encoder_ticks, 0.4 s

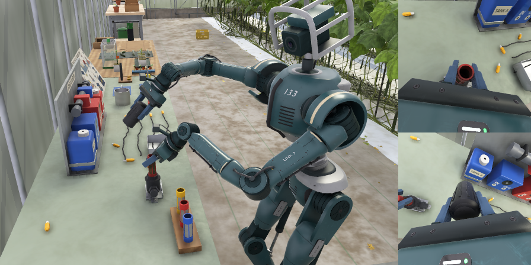R joints 93 60 -84 106 -121 75 -156, 577 -304 258, 66 -10 -75, 29 -88 38, 51. L joints 56 2 -62 83 -156 66 35, 576 -121 132, 63 -41 -66, -54 -84 0, 29. Torso joints 434. Base. Camera 754 1057 792, -28 -86 -42, -95 30 0
3106,2726,1095,3258,674,2899,268,51,2683,2071,1341,2992,273,2801,2443,29,434,0,0,2048

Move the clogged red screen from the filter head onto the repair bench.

3107,2726,1096,3259,674,2899,268,42,2713,2068,1356,3025,299,2851,2443,25,434,0,0,2048
